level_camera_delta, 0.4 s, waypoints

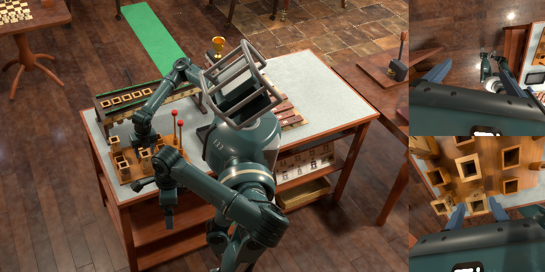R -227 1449 1315, -1 100 1, 92 0 40, 56. L -78 1066 756, 0 100 0, -9 0 100, 110. Base. Camera 1577, 2 71 70, 100 -2 0

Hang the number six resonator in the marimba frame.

R500501500500500500477 B500500500
